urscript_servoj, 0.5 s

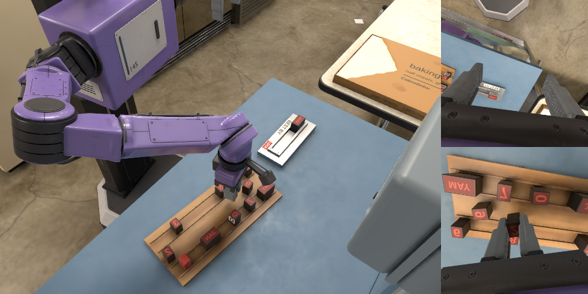R joints 117 44 54 101 -49 -84 -109, 512 -211 64, 0 0 -100, 1 -100 0, 19. L joints 154 55 71 127 0 -121 111, 298 169 310, 0 0 -100, 0 100 0, 94. Torso joints 651. Camera 698 -629 773, -30 57 -76, 88 47 0
servoj([2.0497, 0.7703, 0.9357, 1.7695, -0.8581, -1.4597, -1.8949]) # right
rq_move(204) # right
servoj([2.6821, 0.9649, 1.2445, 2.2143, 0.0011, -2.1150, 1.9309]) # left
rq_move(0) # left
set_torso([0.651])

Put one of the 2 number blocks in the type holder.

servoj([2.0494, 0.4621, 1.0227, 1.5788, -0.6829, -1.5162, -1.7136]) # right
rq_move(255) # right
servoj([2.6808, 0.9666, 1.2447, 2.2179, -0.0022, -2.1121, 1.9307]) # left
set_torso([0.652])
